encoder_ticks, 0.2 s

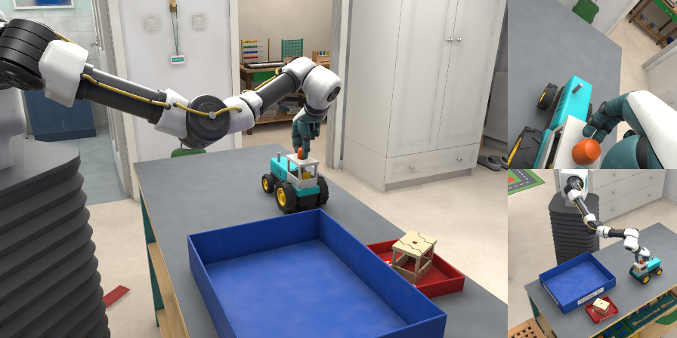R joints 48 43 57 60 -87 -54, 549 -520 176, 0 0 -100, 82 57 0, 32, tips 15 23 124, 24 70 125, 7 71 125, -10 41 66, -21 39 60. Torso joints 341. Base. Camera -516 -861 561, 85 39 -37, 41 -91 -2
2596,2532,2695,2732,1056,1438,32,15,23,124,24,70,125,7,71,125,-10,41,66,-21,39,60,341,0,0,2048

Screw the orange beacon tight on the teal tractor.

2696,2509,2548,2703,1007,1277,33,15,24,124,24,71,125,7,71,125,-10,41,66,-21,39,60,341,0,0,2048
